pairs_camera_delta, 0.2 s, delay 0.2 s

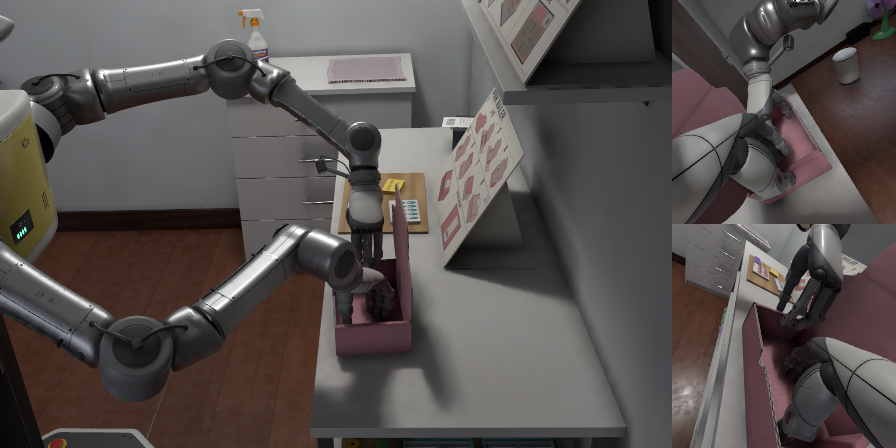R 47 183 1408, 6 87 49, 57 -43 70, 74, tips 11 6 134, 25 96 135, 6 95 135, -11 97 132. L 48 70 1500, 1 88 48, -8 -48 88, 26, tips 17 -38 134, 25 -81 135, 6 -81 134, -12 -79 131. Base. Camera 1659, -5 -87 -48

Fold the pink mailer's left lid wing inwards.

R: position x=+0 y=+11 z=+4 rotation rx=+0.0 ry=-0.1 rz=+0.6 grip=+2 thumb thumb_x=+0 thumb_y=+0 thumb_z=+0 index index_x=+0 index_y=+0 index_z=+0 middle middle_x=+0 middle_y=+6 middle_z=+1 ring ring_x=+0 ring_y=+0 ring_z=+0 | L: position x=-2 y=-29 z=-1 rotation rx=-8.6 ry=-15.0 rz=+0.1 grip=+11 thumb thumb_x=-2 thumb_y=+11 thumb_z=+0 index index_x=+0 index_y=+0 index_z=+0 middle middle_x=+0 middle_y=+1 middle_z=+0 ring ring_x=+0 ring_y=+3 ring_z=+0
